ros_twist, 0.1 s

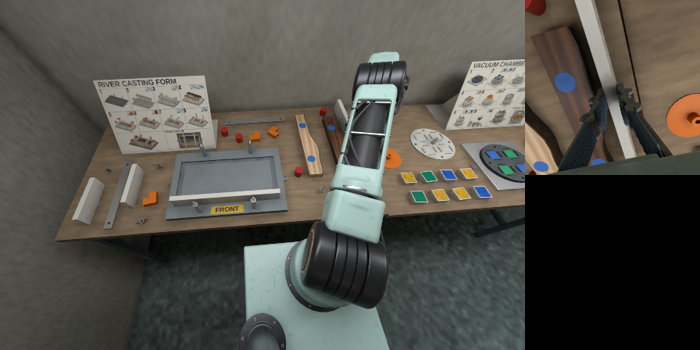R 619 -333 895, 0 1 -100, 0 -100 -1, 17. Base. Head -5 58. Camera -11 129 1553, 53 -5 -85, -9 -100 0

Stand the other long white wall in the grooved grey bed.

twist: {linear: {x: -0.001, y: 0.000, z: 0.120}, angular: {x: 0.00, y: 0.00, z: 0.00}}
gripper: {position: 0.001}
cmd_vel: {linear: {x: 0.000, y: 0.000}, angular: {z: 0.00}}
head: {pan: 0.00, tilt: 0.00}
